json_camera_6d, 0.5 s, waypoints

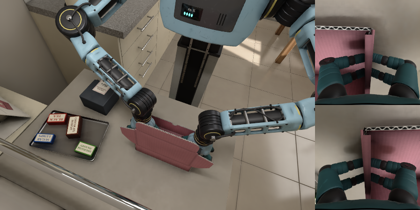R -57 119 710, -5 58 81, 92 34 -19, 4, tips 19 -11 105, 19 9 106, -19 10 106, -19 -10 105. L 137 185 675, -6 58 81, 93 32 -16, 4, tips 19 11 106, 19 -9 104, -19 -9 106, -19 10 106. Base. Camera 666, 5 -58 -81
{"right": {"position": [-0.057, 0.119, 0.710], "rotation": [0.385, -0.739, 0.553, 0.922, 0.340, -0.188], "gripper": 0.004, "thumb": [0.019, -0.011, 0.105], "index": [0.019, 0.009, 0.106], "middle": [-0.019, 0.010, 0.106], "ring": [-0.019, -0.010, 0.105]}, "left": {"position": [0.137, 0.185, 0.675], "rotation": [0.357, -0.748, 0.559, 0.932, 0.323, -0.161], "gripper": 0.004, "thumb": [0.019, 0.011, 0.106], "index": [0.019, -0.009, 0.104], "middle": [-0.019, -0.009, 0.106], "ring": [-0.019, 0.010, 0.106]}, "base": [0.000, 0.000, 0.000]}

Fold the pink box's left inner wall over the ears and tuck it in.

{"right": {"position": [-0.058, 0.120, 0.711], "rotation": [0.384, -0.740, 0.552, 0.922, 0.345, -0.179], "gripper": 0.023, "thumb": [0.019, -0.020, 0.108], "index": [0.019, 0.021, 0.109], "middle": [-0.019, 0.020, 0.108], "ring": [-0.019, -0.021, 0.109]}, "left": {"position": [0.137, 0.186, 0.676], "rotation": [0.363, -0.749, 0.555, 0.930, 0.328, -0.166], "gripper": 0.023, "thumb": [0.019, 0.021, 0.108], "index": [0.019, -0.020, 0.108], "middle": [-0.019, -0.021, 0.109], "ring": [-0.019, 0.021, 0.108]}, "base": [0.000, -0.001, 0.000]}
